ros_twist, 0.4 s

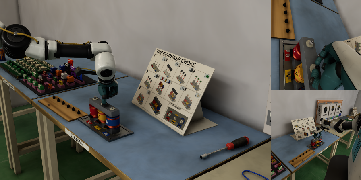R 392 -629 100, -1 0 -100, 82 57 0, 2, tips 17 35 106, 19 60 108, 6 43 72, -10 40 64, -21 40 57. Base. Camera -654 -1461 663, 78 51 -35, 54 -84 -1

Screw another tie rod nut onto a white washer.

twist: {linear: {x: -0.001, y: 0.000, z: 0.001}, angular: {x: -0.01, y: -0.01, z: -0.59}}
gripper: {position: 0.000}
thumb: {thumb_x: 0.000, thumb_y: 0.000, thumb_z: 0.000}
index: {index_x: -0.002, index_y: -0.003, index_z: 0.001}
middle: {middle_x: 0.000, middle_y: 0.000, middle_z: -0.011}
ring: {ring_x: 0.000, ring_y: 0.000, ring_z: -0.010}
little: {little_x: 0.002, little_y: 0.003, little_z: -0.006}
cmd_vel: {linear: {x: 0.000, y: 0.000}, angular: {z: 0.000}}
